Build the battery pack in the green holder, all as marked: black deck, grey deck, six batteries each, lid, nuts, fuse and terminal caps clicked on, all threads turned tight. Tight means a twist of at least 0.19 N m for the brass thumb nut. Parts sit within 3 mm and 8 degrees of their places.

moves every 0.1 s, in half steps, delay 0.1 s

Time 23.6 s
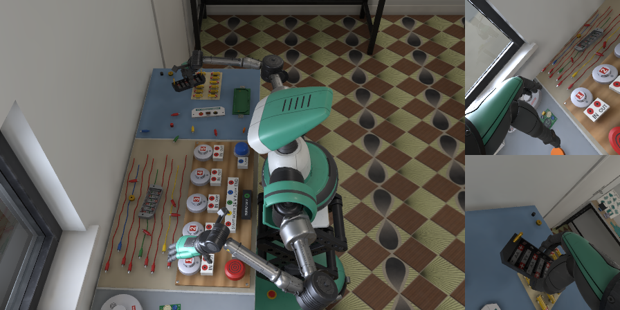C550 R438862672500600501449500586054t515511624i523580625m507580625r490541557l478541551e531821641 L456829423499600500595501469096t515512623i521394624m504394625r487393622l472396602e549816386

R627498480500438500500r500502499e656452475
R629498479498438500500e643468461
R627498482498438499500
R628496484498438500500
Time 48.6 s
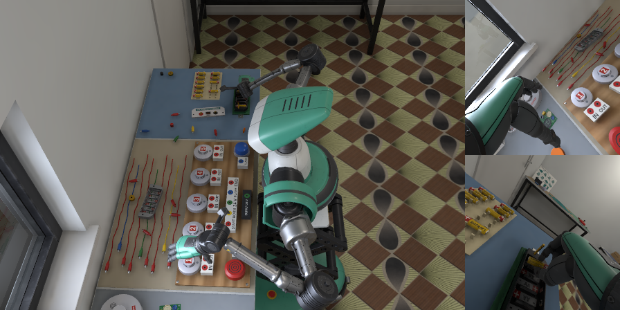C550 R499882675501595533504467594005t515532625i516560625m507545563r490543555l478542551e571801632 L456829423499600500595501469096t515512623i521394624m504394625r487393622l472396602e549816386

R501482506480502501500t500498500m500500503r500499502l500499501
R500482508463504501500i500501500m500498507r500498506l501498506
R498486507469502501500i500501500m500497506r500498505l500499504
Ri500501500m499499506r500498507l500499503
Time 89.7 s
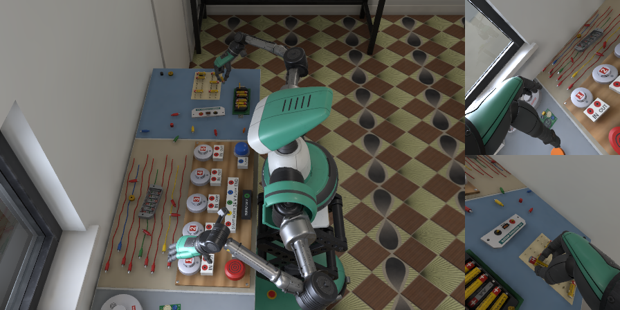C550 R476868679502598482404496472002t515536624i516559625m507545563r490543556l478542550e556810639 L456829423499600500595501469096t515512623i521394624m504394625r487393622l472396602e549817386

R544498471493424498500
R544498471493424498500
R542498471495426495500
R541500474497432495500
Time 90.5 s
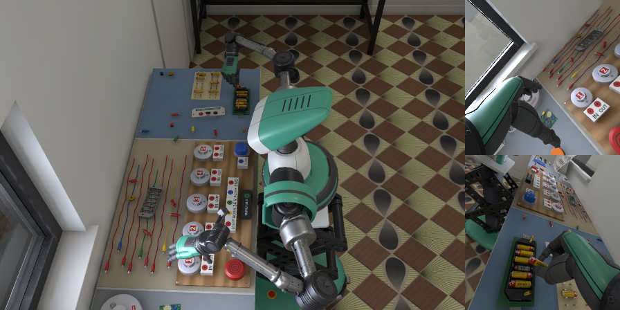C550 R493868669520597488469494405002t515536624i516559625m507545563r490543556l478542550e544816641 L456829423499600500595501469096t515512623i521394624m504394625r487393622l472396602e549817386

R523522484499460496500
R516538490499472496500
R509548496500486498500
R504538499
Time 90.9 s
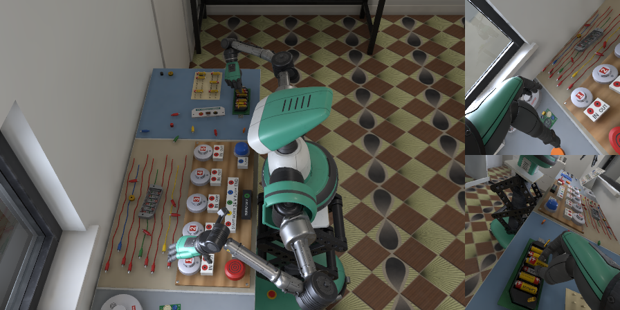C550 R497874667525597492493494400002t515536624i516559625m507545563r490543556l478542550e543817641 L456829423499600500595501469096t515512623i521394624m504394625r487393622l472396602e549817386

R502516500
R500502500500500500500
hold
R500500500
R502508500500502500500
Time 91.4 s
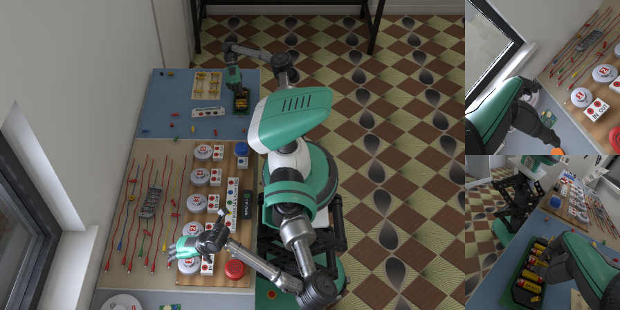C550 R497877667525597493494494400002t515536624i516559625m507545563r490543556l478542550e542818641 L456829423499600500595501469096t515512623i521394624m504394625r487393622l472396602e549817386

R501516498502504500500
R501520498
R500518500
R500510500
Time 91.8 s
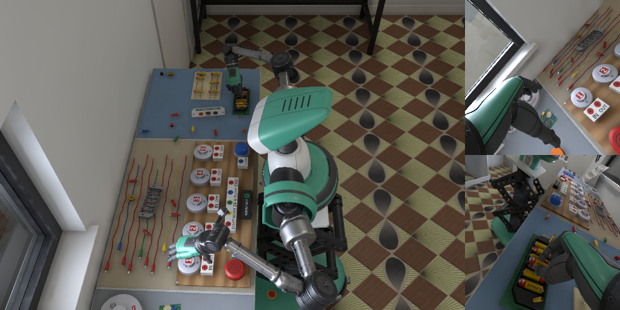C550 R497880666525597493492495400002t515536624i516559625m507545563r490543556l478542550e543818641 L456829423499600500595501469096t515512623i521394624m504394625r487393622l472396602e549817386

R500504500
hold
hold
R502500500t502511496i502488496
R502502500t501505499i501495499
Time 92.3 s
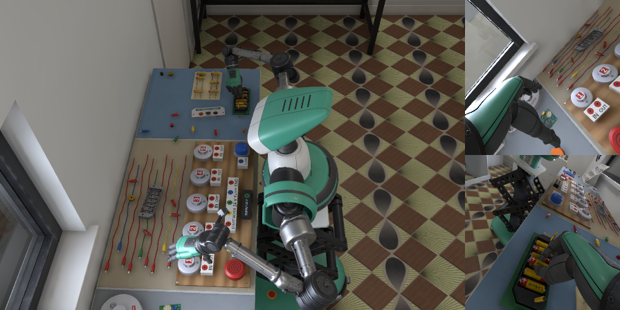C550 R497882666525597493492495400001t515536624i516559625m507545563r490543556l478542550e542818641 L456829423499600500595501469096t515512623i521394624m504394625r487393622l472396602e549817386

Rt500499500i500501500
R500498500i500501500
R500492502t500498500i500502500
R500486500501500504500t500497500i500502500
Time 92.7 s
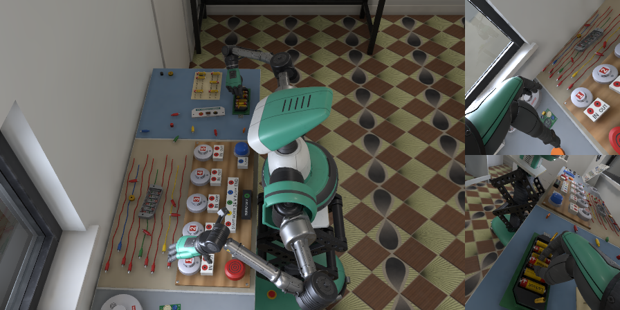C550 R498882666525597493492495400004t515535624i516561626m507545563r490543556l478542550e542818641 L456829423499600500595501469096t515512623i521394624m504394625r487393622l472396602e549817386

R503482497508498525500
R507482496515496544500t500497500m500498503r500498504l500499503
R507486496511498536500m500499503
Rm500499507r500498507l501498506
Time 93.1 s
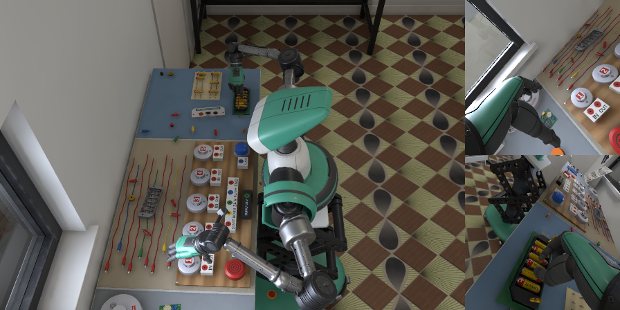C550 R498879666506600500495500400007t515532624i516563626m507544564r490542558l478541552e551812640 L456829423499600500595501469096t515512623i521394624m504394625r487393622l472396602e549817386

Rl500499503
R498502500500500500500r500500504l501498503
R500500500m500500502r500500502l501499503
Rm500500502r500500502
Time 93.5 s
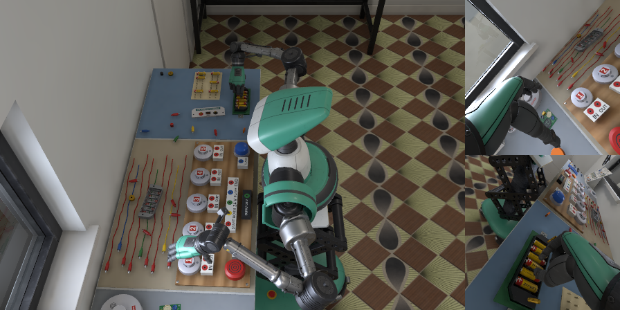C550 R497879666502600500495500400008t515531624i516563626m507544570r490541563l478539557e554810639 L456829423499600500595501469096t515512623i521394624m504394625r487393622l472396602e549817386

Rr500500502l500500502
Rm499500502
R504500501t500505500i500495500m499500503l500500501
R510500500
R514502499t500505500i500494500
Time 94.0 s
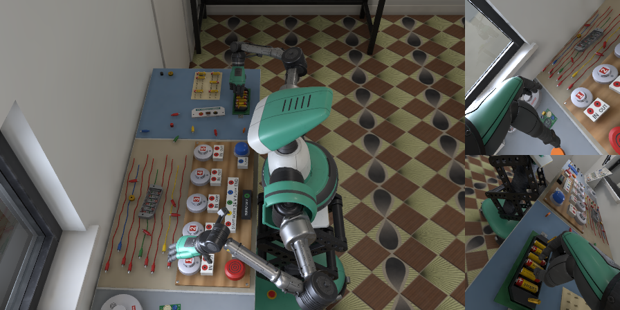C550 R498879666502600500495500400006t515532624i516562626m506543573r490541566l479539559e555810639 L456829423499600500595501469096t515512623i521394624m504394625r487393622l472396602e549817386

R512504499t500505500i500494500
R508506500t500504500i501494500
R502510500t500504500i501494499
R500514500t500505500
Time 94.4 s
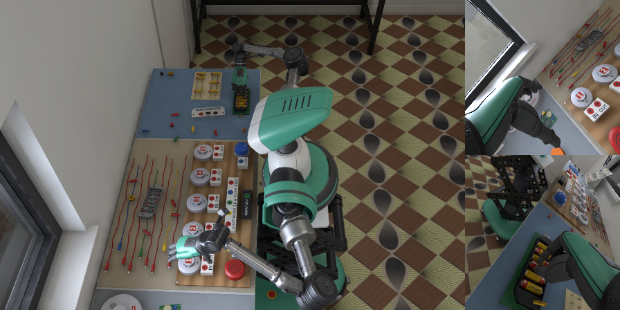C550 R500879666502600500495500400000t515538624i516555626m506543575r490541566l479539559e556809639 L456829423499600500595501469096t515512623i521394624m504394625r487393622l472396602e549817386

R500516500t500501499
R498516500t501506498i501493498m500500498r500500499l500500499
R498516500t501507497i501492497m501500497r500500497l500501498
R497516503i501492498l501500497
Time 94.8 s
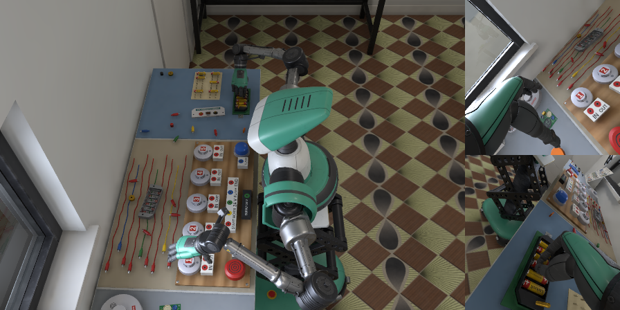C550 R500882665502600500494500400000t515539624i517552625m506544574r490541566l479539559e555810639 L456829423499600500595501469096t515512623i521394624m504394625r487393622l472396602e549817386

R497514503m500500497r500500497l501500497
R497512503m500500497r500500498l500501498
R497512503m500500497r500501498
Rt500509498i501493498l500501499
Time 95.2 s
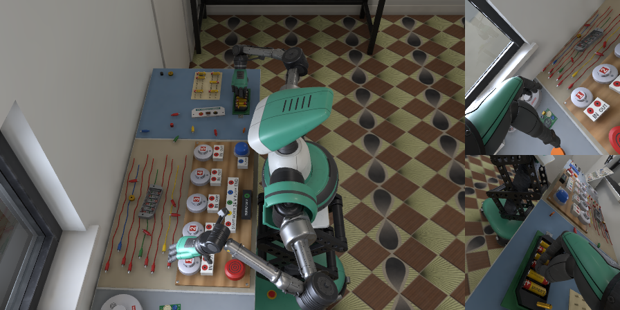C550 R500883665502600500494500400000t515539624i517549625m506544570r490541562l479539556e555810639 L456829423499600500595501469096t515512623i521394624m504394625r487393622l472396602e549817386

hold
hold
R497498505t501508497i501495498
R497482503t500501499i499503500m500500502r500500502l500500502
R497456503t500493499i499511500m500500505r500498503l500500503
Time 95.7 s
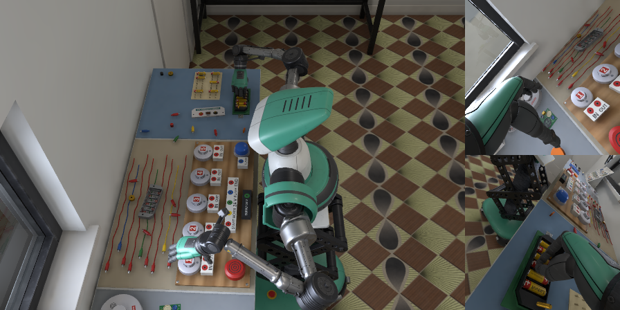C550 R500882665502600500494500400000t515539625i517550625m507544569r490542561l479540555e555810639 L456829423499600500595501469096t515512623i521394624m504394625r487393622l472396602e549817386

R500432500t500490500i498513500m500500505r500499505
R501422498r500499503
R501428498l500499501
R500456500t500498500
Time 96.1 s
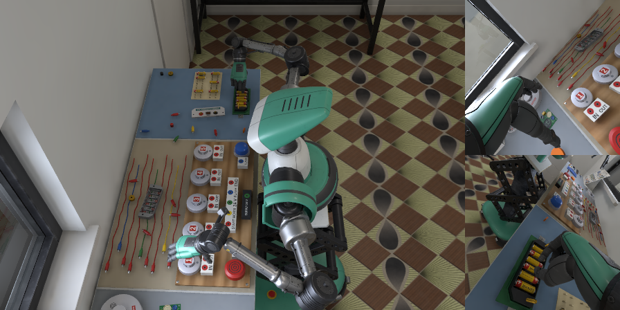C550 R499870666502600500495500400006t515532624i515562625m507544574r490540565l479540558e557808638 L456829423499600500595501470096t515512623i521394624m504394625r487393622l472396602e549817386

Ri500501500
Rl500500501
hold
hold
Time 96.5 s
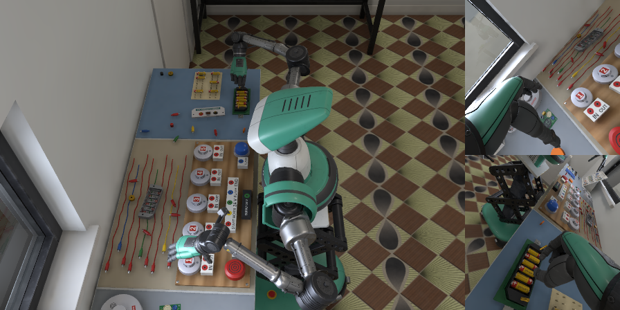C550 R499865666502600500495500400009t515530624i515564625m507544574r490540566l478539559e558807638 L456829423499600500595501469096t515512623i521394624m504394625r487393622l472396602e549817386

hold
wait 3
Rt500498500i500503500m500500501
Rt500490502i500513502m499501512
Rt500475502i502526502m498510532
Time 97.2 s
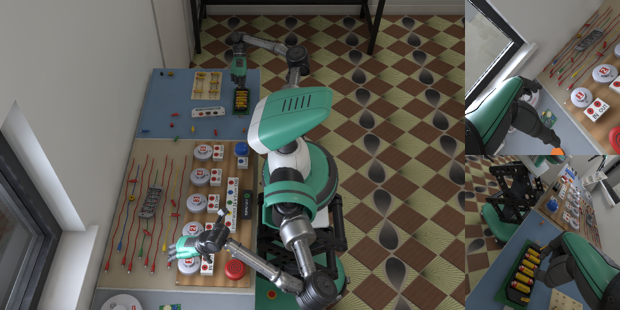C550 R500865666502600500495500400011t515529624i515565625m507544575r490540566l478539559e558807638 L456829423499600500595501469096t515512623i521394624m504394625r487393622l472396602e549817386

Rt500465500i505534500m497543547
Rt500468497i505527497m498557538
Ri507517496m502551518
Rm503528503
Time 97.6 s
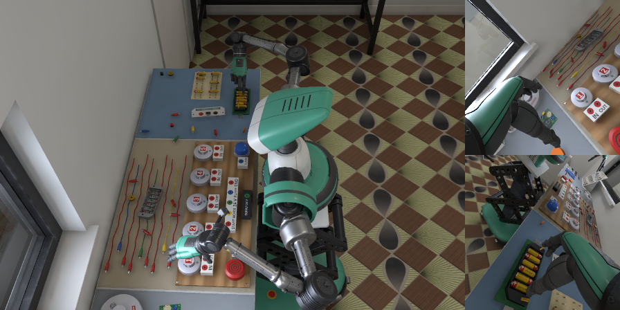C550 R500865666502600500495500400086t515493625i520600626m504589625r490540566l478539559e558807638 L456829423499600500595501469096t515512623i521394624m504394625r487393622l472396602e549817386

hold
hold
hold
R483500471498508500500t500509502i500497500m500495500
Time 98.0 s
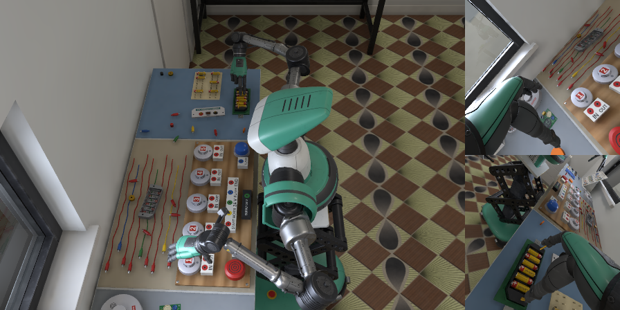C550 R500865666502600500495500400096t515488623i524602626m506606626r490540566l478539559e558807638 L456829423499600500595501469096t515512623i521394624m504394625r487393622l472396602e549817386

R461498440498520500500t500515502i500491500m500489500
R444498413500528500500t500514501m500489500
R434498399500534500500t500503500m500489500
R428498390500536502500t500501500i500501499m500496500e515482492
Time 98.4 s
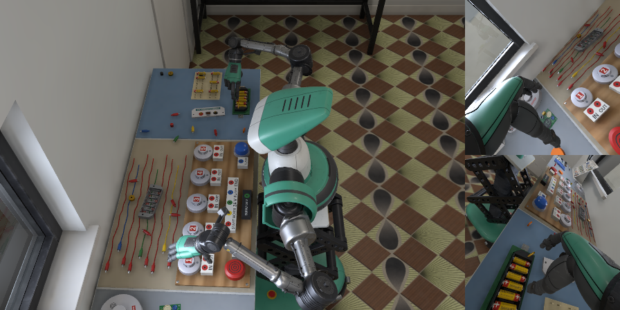C550 R491865652503600500480500402077t515502625i523592626m506596626r490540566l478539559e561806637 L456829423499600500595501470096t515512623i521394624m504394625r487393622l472396602e549817386

R426498388499538502500t500499500m500501500
R428498388499538502500t500505500i500499500m500500499
R428498388499538502500t500499500i500499500m500498500
R428498388499536502500t500499500i501500500m500499500
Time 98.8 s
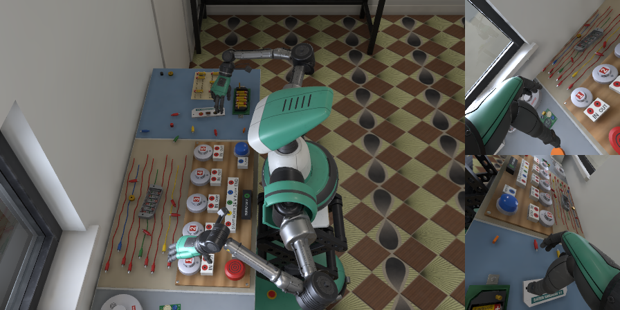C550 R476865629502600500455501411075t515503625i523593626m506593625r490540566l478539559e563803636 L456829423499600500595501469096t515512623i521394624m504394625r487393622l472396602e549816386

R426498388498536500500t500505500i500497500m500496500r500500499l501500499
R426498388499538502500t500498500i500501500m500499500r500500501l501500500
R428498388499538502500t500504500i500498500m500497500r500500499l501500499
R428498388499536502500t500499499m500501500r500500501l500500501
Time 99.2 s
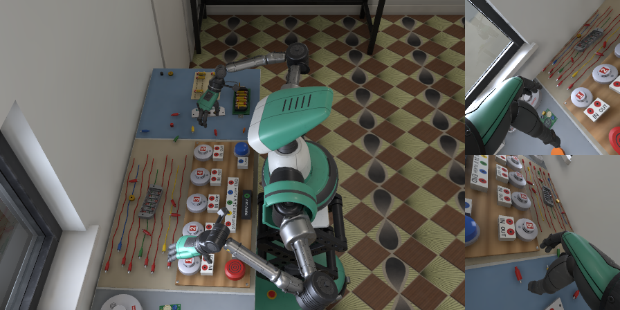C550 R461865606502600500433501426073t515503625i524592626m506590625r490540566l479539559e557803638 L456829423499600500595501469096t515512623i521394624m504394625r487393622l472396602e549816386

R427500386499536502500t500502500m500498500
R427500386500536502500t500507500i500496500m500496500r500501498l500500499
R428500388500538502500t500499500i500500499m500501500r499500500l500499500
R426498390499540502500i500501500m500502500
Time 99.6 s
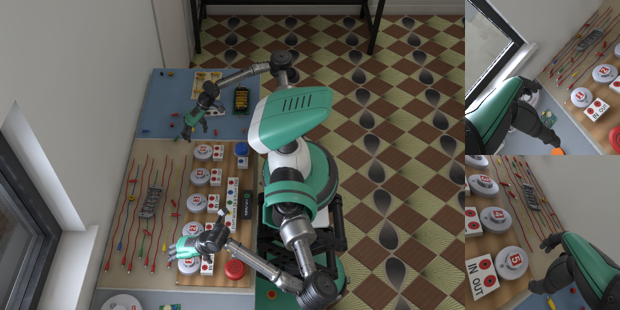C550 R447865583502600500416502445066t515507625i524589626m506587625r490540565l479539559e540815641 L456829423499600500595501469096t515512623i521394624m504394625r487393622l472396602e549816386

R426496388499540502500i500502500l500500501e355616453
R425498386500538502500r500500501e352592431
R427498386502538501500
R430500387502538501500
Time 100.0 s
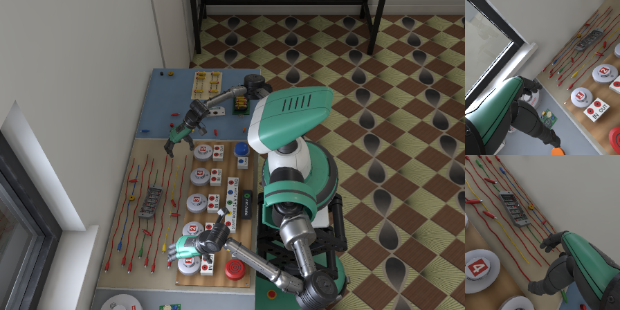C550 R432865560501600499405501470072t515504625i524591625m506590625r490540566l479539560e511839633 L456829423499600500595501469096t515512623i521394624m504394625r487393622l472396602e549816386

R428498388500538502500
R430502387500536502500
R430510389502536501500
R433530395502536501500
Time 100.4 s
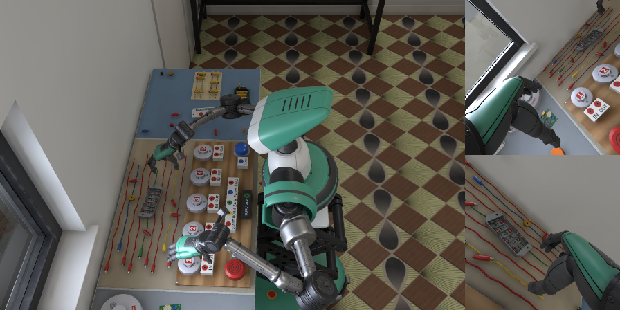C550 R417865537501600499400501496072t515503625i524591625m506590625r490540566l479539560e486846610 L456829423499600500595501470096t515512623i521394624m504394625r487393622l472396602e549816386

R439550402502532501500e448502387
R452556419500526502500
R465546441500520502500
R480528468500512502500
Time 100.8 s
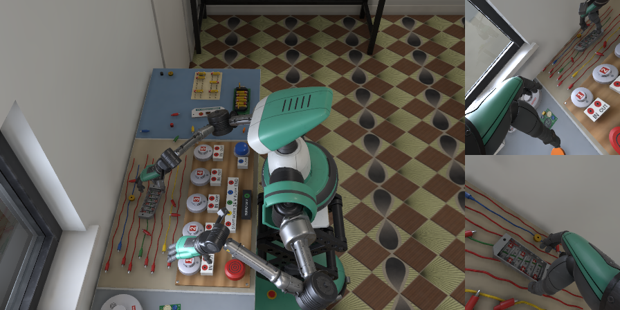C550 R405874519501600500401501517072t515503625i524591625m506590625r490540566l479539560e474847587 L456829423499600500595501469096t515512623i521394624m504394625r487393622l472396602e549816386

R493510487
hold
hold
R498518499
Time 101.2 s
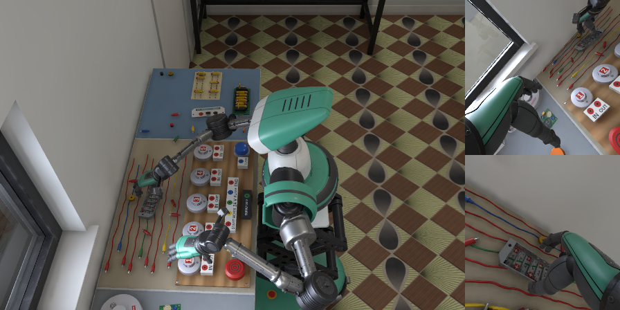C550 R404877516500600500402500520072t515503625i524591625m506590625r490540566l479539560e473847581 L456829423499600500595501469096t515512623i521394624m504394625r487393622l472396602e549816386

R495536497
R498542499500500502500
R498534500
R500520500
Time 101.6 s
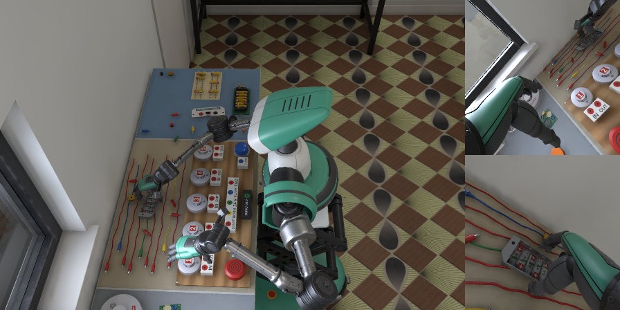C550 R403883516500600500402500520072t515503625i524591625m506590625r490540566l479539560e474850581 L456829423499600500595501469096t515512623i521394624m504394625r487393622l472396602e549816386

hold
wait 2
Rt500505500i500495500m500494500
Rt500510500i500489500m500489500
Rt500511500i500488500m500488500
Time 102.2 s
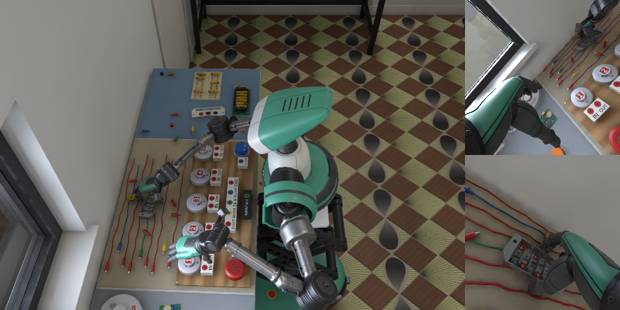C550 R403885515499600500402499520071t515504625i524590625m506589625r490540566l479539560e475851581 L456829423499600500595501469096t515512623i521394624m504394625r487393622l472396602e549816386

Rt500510500i500489500m500489500
Rt500499500i499500500m500499500
Rt501509500i499498500m500497499r500500499l500500499
Rt501518498i499495499m500494498r500500497l501500497
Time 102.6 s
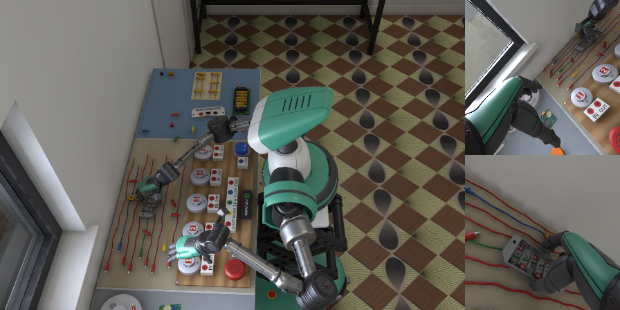C550 R403885515499600500402499520056t515509625i524580626m506580626r490540566l479539560e475851581 L456829423499600500595501469096t515512623i521394624m504394625r487393622l472396602e549816386

Rt501524497i500491499m500491498
Rt501521497i500490499m500490498r500500497
R500496500t501522496i499487498m499487497r500500497l501500497
R500490500
